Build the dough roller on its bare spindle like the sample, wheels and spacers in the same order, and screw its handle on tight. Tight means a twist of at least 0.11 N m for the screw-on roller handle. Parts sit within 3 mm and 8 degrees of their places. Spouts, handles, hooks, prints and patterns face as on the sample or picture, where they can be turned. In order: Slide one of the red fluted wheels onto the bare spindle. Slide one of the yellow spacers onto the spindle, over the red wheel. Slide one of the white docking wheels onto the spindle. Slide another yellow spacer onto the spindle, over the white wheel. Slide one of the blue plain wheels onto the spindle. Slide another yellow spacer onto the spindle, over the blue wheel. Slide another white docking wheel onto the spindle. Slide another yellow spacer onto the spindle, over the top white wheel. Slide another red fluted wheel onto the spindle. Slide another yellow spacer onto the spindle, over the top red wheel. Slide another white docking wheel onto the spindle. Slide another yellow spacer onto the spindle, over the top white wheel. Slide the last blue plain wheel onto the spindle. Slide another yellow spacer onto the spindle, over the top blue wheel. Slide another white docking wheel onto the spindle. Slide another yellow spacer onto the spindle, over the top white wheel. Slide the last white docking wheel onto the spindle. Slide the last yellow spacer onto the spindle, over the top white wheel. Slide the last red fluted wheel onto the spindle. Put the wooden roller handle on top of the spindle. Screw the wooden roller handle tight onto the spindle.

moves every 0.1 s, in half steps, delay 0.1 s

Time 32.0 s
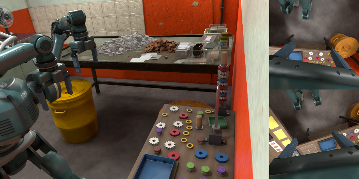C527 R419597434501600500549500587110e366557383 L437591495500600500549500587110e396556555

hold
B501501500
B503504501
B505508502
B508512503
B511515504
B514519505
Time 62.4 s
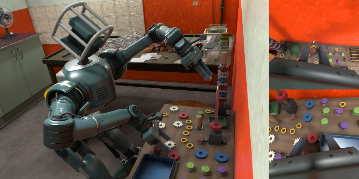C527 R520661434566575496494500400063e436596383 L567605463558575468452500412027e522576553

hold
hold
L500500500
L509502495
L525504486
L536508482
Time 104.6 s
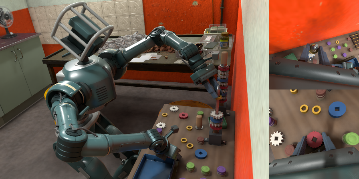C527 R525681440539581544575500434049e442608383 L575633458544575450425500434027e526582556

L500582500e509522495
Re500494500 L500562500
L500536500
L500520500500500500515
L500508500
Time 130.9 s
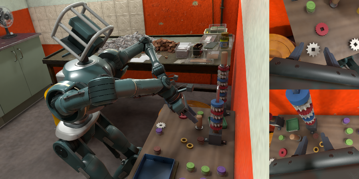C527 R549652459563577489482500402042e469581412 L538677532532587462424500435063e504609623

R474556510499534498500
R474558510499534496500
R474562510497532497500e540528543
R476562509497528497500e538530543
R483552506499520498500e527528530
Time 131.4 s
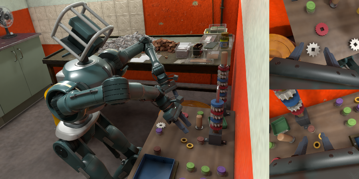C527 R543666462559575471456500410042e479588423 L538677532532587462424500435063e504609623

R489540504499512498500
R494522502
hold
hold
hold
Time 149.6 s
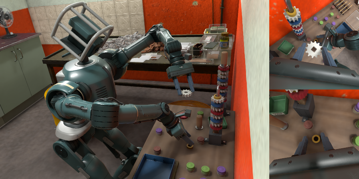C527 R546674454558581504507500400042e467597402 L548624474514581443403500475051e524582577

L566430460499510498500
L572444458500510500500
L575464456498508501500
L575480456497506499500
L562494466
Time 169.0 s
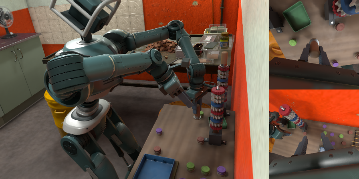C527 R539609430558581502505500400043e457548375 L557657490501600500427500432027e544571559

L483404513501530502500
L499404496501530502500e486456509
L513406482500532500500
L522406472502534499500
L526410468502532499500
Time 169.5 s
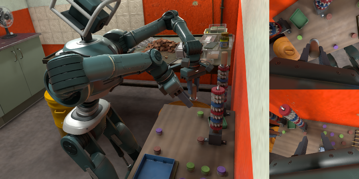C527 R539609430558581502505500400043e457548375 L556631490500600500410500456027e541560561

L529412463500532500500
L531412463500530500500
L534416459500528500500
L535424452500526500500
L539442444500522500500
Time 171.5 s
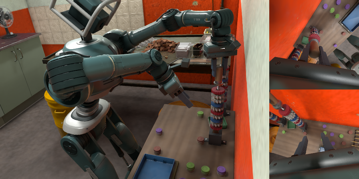C527 R539609430558581502505500400043e457548375 L574602460500600500400500495027e539556526

L499500498
hold
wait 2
L500502500
L498506501
L499508503
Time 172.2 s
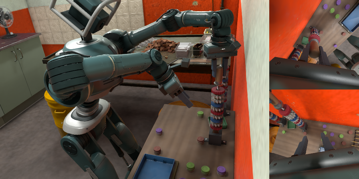C527 R539609430558581502505500400043e457548375 L574603460500600500400500495027e539556526

L501510502
L500512500e500498500
L500512500
L500500500
hold
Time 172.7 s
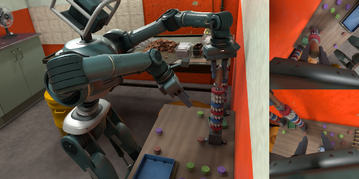C527 R539609430558581502505500400043e457548375 L574604460501600500400501495027e539556526

hold
hold
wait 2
L500496500
L500492500
L499494498
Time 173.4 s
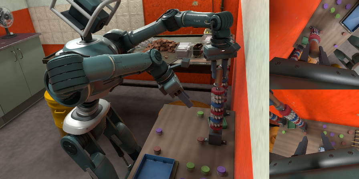C527 R539609430558581502505500400043e457548375 L574604460500600500400500495027e539555526

L500498496
L500500496
hold
hold
hold
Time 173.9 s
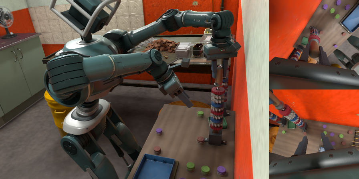C527 R539609430558581502505500400043e457548375 L574603459500600500400500495027e538555525

hold
L500504500
L500508500
L501512502
L500512500
L500512500
L500512500
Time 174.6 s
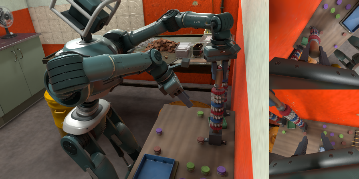C527 R539609430558581502505500400043e457548375 L574606459500600500400500495027e539556526

L500510500
L500500500
hold
hold
hold
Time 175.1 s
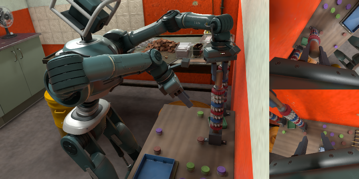C527 R539609430558581502505500400043e457548375 L574606460500600500400500495027e539557526

hold
hold
L502500499500546500506
L502500499500592500500
L500500500499608498500
L500500500499608498500
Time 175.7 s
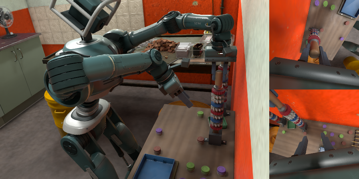C527 R539609430558581502505500400043e457548375 L574606460500600500412500547027e540558526

L502500499499610498500
L502500499499606498500
L502500499499580498500
L500500500499550498500
L500500500499538498500
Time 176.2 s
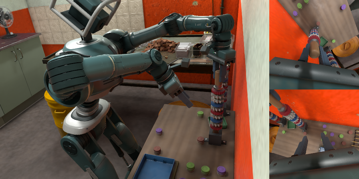C527 R539609430558581502505500400043e457548375 L574606460499600500474500597027e541561526

L502500499499538498500
L502500499499536496500
L499500498499540496500
L502500499499566496500e500494504
L502500499499594498500
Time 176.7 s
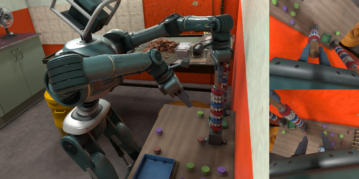C527 R539609430558581502505500400043e457548375 L574606460500600500518500598027e541561526

L502500499499608498500
L502500499499602498510
L502500499499564498508
hold
hold
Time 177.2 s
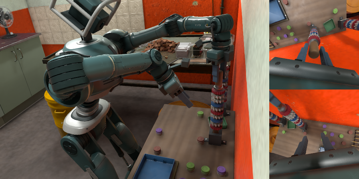C527 R539609430558581502505500400043e457548375 L574606459500600500577500564035e541562526

L500500500
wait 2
L500500500500454500500
L500500500499408503500
L500500500499392503500
L500500500500390500500
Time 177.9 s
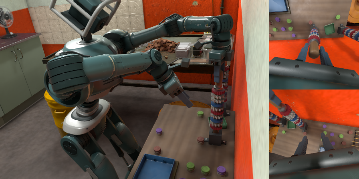C527 R539609430558581502505500400043e457548375 L574607460500600500542500591035e541562526

L498500501500390500500
L498500501500390500500
L501500502499390503500e496486500
L500500500499390503500
L500500500500390500500
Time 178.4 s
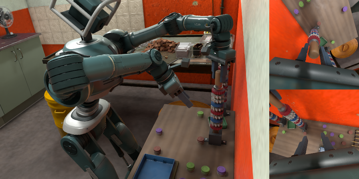C527 R539609430558581502505500400043e457549375 L574607460500600500443500582035e540559526

L500500500500390500500
L500500500500392500500
L500500500500406500489
L499500498500482500500
L500500500500564500500
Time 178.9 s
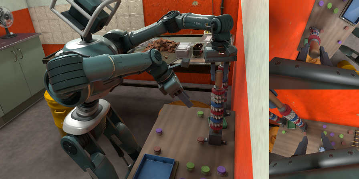C527 R539609430558581502505500400043e457548375 L574606460500600500400500506027e539558526

L500500500500602500500
L500500500500610500500
L500500500500610500496
L500500500500610500500
L500500500500610500500e501500502
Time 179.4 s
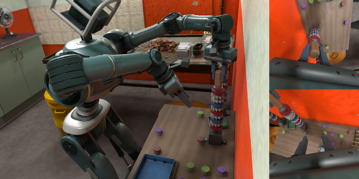C527 R539609430558581502505500400043e457549375 L574607460500600500447500585027e541561526

L500500500499610498500
L500500500499610498500
L500500500499610498500
L502500499499610498500
L502500499499594498510
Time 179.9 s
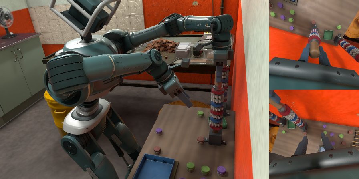C527 R539609430558581502505500400043e457548375 L574607460500600500547500588027e541562526

L502500499499518498508
L500500500500434500500
L500500500500396500500
L500500500500390500500
L500500500500390500500
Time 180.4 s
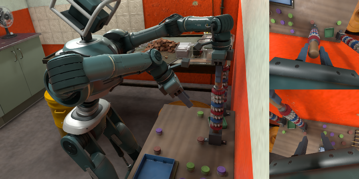C527 R539609430558581502505500400043e457548375 L574607460500600500522500598035e541562526

L500500500500390500500e495486498
L500500500498392501500
L498498501498390501500
L498500501499390503500
L500500500501390502500
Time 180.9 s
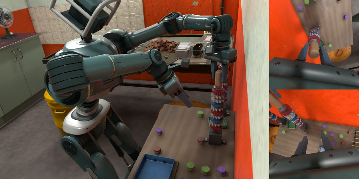C527 R539609430558581502505500400043e457548375 L574607460500600500427500568035e540559527

L502500499500390500500
L500500500500396500500
L500500500500436500500
L500500500500478500500
hold
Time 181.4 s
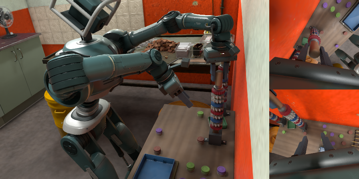C527 R539609430558581502505500400043e457548375 L574607460500600500400500494035e540558526

hold
L500500500500548500489
L500500500500594500500e500502500
L500500500500608500500
L500500500500610500500
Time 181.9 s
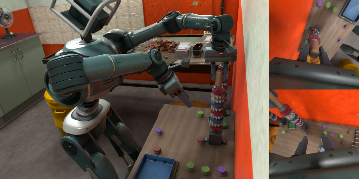C527 R539609430558581502505500400043e457549375 L574607460500600500407500538027e540558526

L500500500499610498500
L500500500499610498496
L502500499499610498500
L502500499499610498500
L502500499499610498500
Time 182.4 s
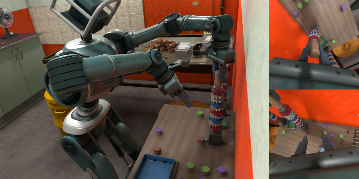C527 R539609430558581502505500400043e457548375 L574607460500600500486500599027e541561526

L500500500499610498500
L500500500499610498500e503502501
L500500500499596498510
L502500499499518498508
L502500499500434500500
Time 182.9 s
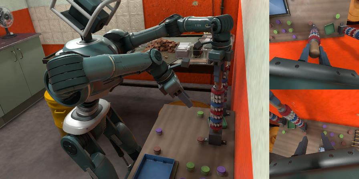C527 R539609430558581502505500400043e457548375 L574607460500600500569500572034e541562526

L499500498500396500500
L497500499500390500500
L498500501500390500500
L500500500498392501500e496486501
L500500500498392501500
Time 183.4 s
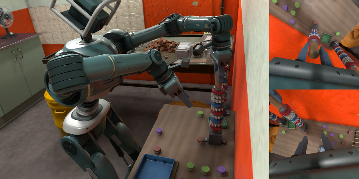C527 R539609430558581502505500400043e457548375 L574607460500600500480500598035e541560526

L500500500501390502500
L500500500501390502500
L500500500500390500500
L500500500498390501500
L500500500498406501489
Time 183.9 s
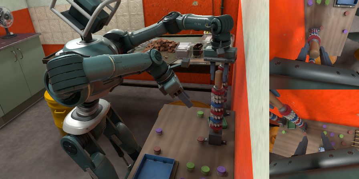C527 R539609430558581502505500400043e457548375 L574607460500600500405500532035e540558526

L500500500500484500500
L500500500500566500500
L500500500500602500500
L500500500500608500500
L500500500501610497496e501502502
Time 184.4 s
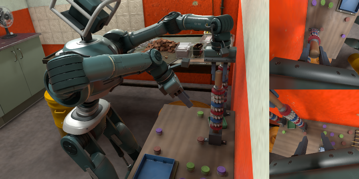C527 R539609430558581502505500400043e457548375 L574607460500600500417500556027e540560526

L500500500499610498500
L503500501499610498500
L502500499501610497500
L502500499501610497500
L500500500499610498500
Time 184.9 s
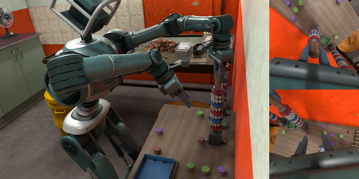C527 R539609430558581502505500400043e457548375 L574607460499600500507500600027e541562526

L503500501499610498500
L502500499499594498510
L500500500499516498508
L500500500499436498500e499490503
L500500500499398498500
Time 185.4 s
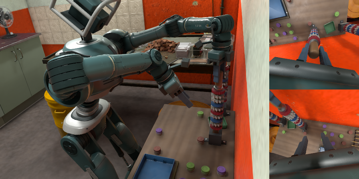C527 R539609430558581502505500400043e457548375 L574607460499600500559500581035e541562526

L499500498500390500500
L500500500498388501500
L500500500500388500500
L500500500501390502500
L499500498499390503500e496488500
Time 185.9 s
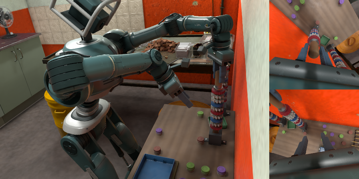C527 R539609430558581502505500400043e457548375 L574607460500600500460500592035e541561526

L500500500498390501500
L501500502500390500500
L500500500500392500500
L499500498500398500500
L500500500500436500500
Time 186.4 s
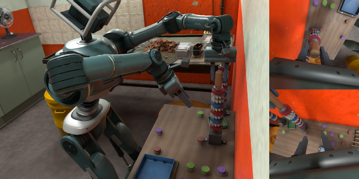C527 R539609430558581502505500400043e457548375 L574607460500600500401500513035e540558526

L500500500500478500500
hold
hold
L500500500500546500489
L500500500500592500500
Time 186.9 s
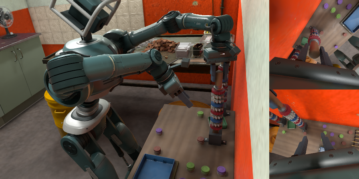C527 R539609430558581502505500400043e457548375 L574607460500600500400500499035e540558526

L501500502500610500500
L501500502500610500500
L500500500500608500500e500502500
L500500500499608498496
L500500500501610497500
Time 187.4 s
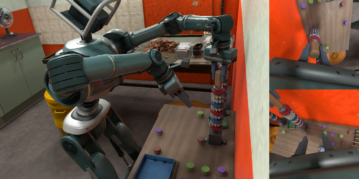C527 R539609430558581502505500400043e457548375 L574607460500600500456500590027e541560527

L502500499501610497500
L502500499499610498500
L502500499499610498500
L502500499499610498500
L500500500499594498510
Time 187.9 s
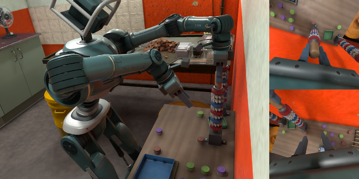C527 R539609430558581502505500400043e457548375 L574607460499600500547500588027e541563526

L500500500499518498508
L500500500499434498500
L500500500500398500500e496488501
L500500500500392500500
L500500500500390500500
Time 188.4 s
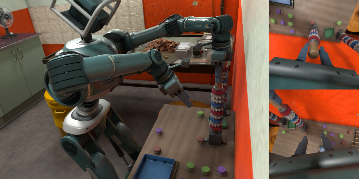C527 R539609430558581502505500400043e457548375 L574607460500600500522500597035e541561526

L500500500498390501500
L500500500498390501500
L500500500501390502500
L500500500501390502500
L500500500500390500500
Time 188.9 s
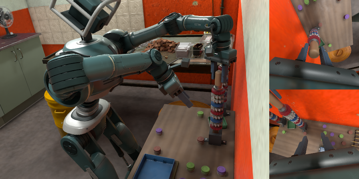C527 R539609430558581502505500400043e457548375 L574607460500600500427500569035e540560526

L500500500498390501500e496486501
L500500500498404501489
L500500500500482500500
L500500500500566500500
L500500500500604500500
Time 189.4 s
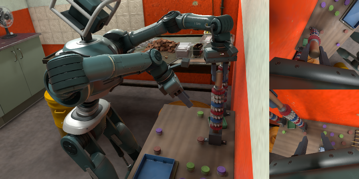C527 R539609430558581502505500400043e457548375 L574607460500600500402500519027e540559526

L500500500501610497500
L500500500501610497496
L500500500500608500500
L500500500500610500500
L500500500499610498500e501500502
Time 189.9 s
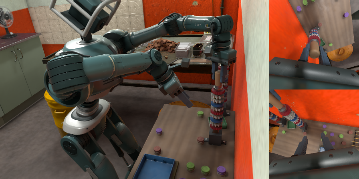C527 R539609430558581502505500400043e457548375 L574607460500600500466500594027e541561526

L500500500499610498500
L502500499499610498500
L502500499499610498500
L500500500499594498510
L500500500499518498508
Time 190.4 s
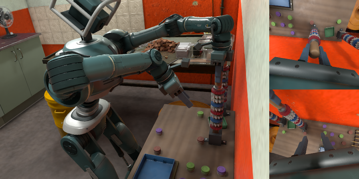C527 R539609430558581502505500400043e457548375 L574607460499600500563501578027e541563526

L500500500499434498500
L502500499500396500500
L500500500500392500500
L500500500500390500500
L500500500498390501500e497488503
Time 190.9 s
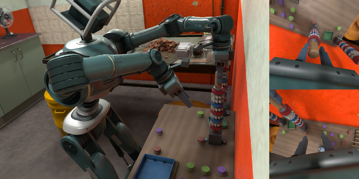C527 R539609430558581502505500400043e457548375 L574607460500600500502500600035e541562526

L500500500498390501500
L500500500501390502500
L500502500501390502500
L500500500500390500500
L500500500500390500500
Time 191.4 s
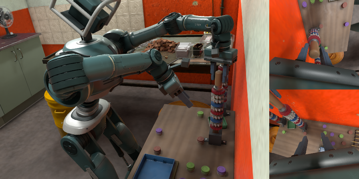C527 R539609430558581502505500400043e457548375 L574607460500600500414500552035e540559526

L500500500498398501500
L500500500498436501500
L500500500500478500500
L500500500500496500500
hold
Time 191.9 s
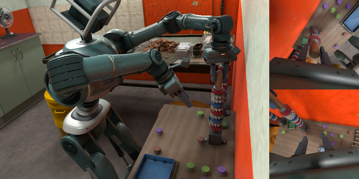C527 R539609430558581502505500400043e457548375 L574607460500600500400500494035e540558526

hold
L500500500500548500489
L500500500502594499500e499502498
L500500500502608499500
L500500500499610498500
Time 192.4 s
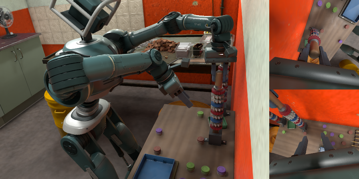C527 R539609430558581502505500400043e457548375 L574607460500600500408500538027e540559526

L501500502499610498500
L500500500499608498496
L502500499501610497500
L502500499501610497500
L502500499499610498500
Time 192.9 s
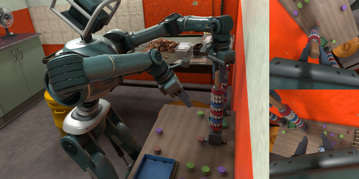C527 R539609430558581502505500400043e457548375 L574607460500600500486500599027e541562526

L500500500499610498500
L500500500499610498500e501498502
L502500499499600498510
L502500499499548498508
L500500500499492498500
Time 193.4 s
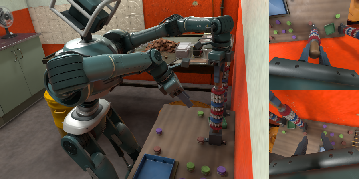C527 R539609430558581502505500400043e457548375 L574607460500600500573500569035e541563526

L500500500499468498500
L500500500500464500500
L500500500500464500500
L500500500500458500500
L500500500500432500500
